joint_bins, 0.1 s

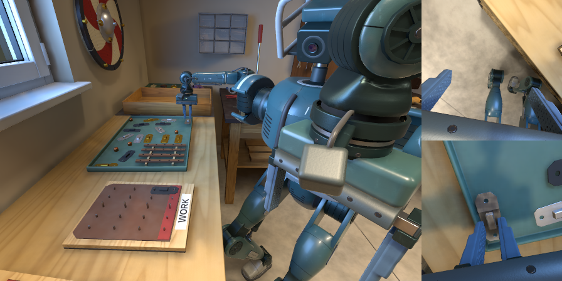R joints 86 134 -88 99 -87 89 -89, 81 -652 43, 0 0 -100, 81 -58 -1, 19. L joints 142 47 -119 99 -55 97 -134, 415 243 250, 0 0 -100, 0 -100 0, 110. Torso joints 246. Base. Camera 613 307 455, -52 -72 -46, -82 58 2

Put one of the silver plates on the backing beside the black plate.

129 128 124 128 127 125 128 43 128 128 128 128 128 128 128 255 128 128 128 128
